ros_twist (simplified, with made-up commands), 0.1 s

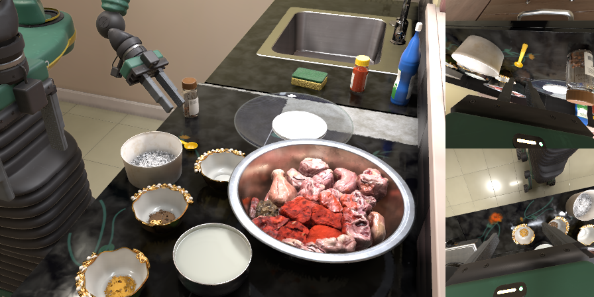R 481 -361 253, 0 0 -100, 0 100 0, 110. L 487 104 98, 76 -32 -57, 33 94 -9, 30. Base. Camera 903 -746 640, -26 77 -59, 95 32 -1

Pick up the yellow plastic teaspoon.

right_twist: {linear: {x: 0.000, y: 0.000, z: 0.000}, angular: {x: 0.00, y: 0.00, z: 0.00}}
right_gripper: {position: 0.110}
left_twist: {linear: {x: -0.025, y: -0.035, z: -0.128}, angular: {x: 0.21, y: -0.07, z: -0.11}}
left_gripper: {position: 0.027}
cmd_vel: {linear: {x: 0.000, y: 0.000}, angular: {z: 0.00}}
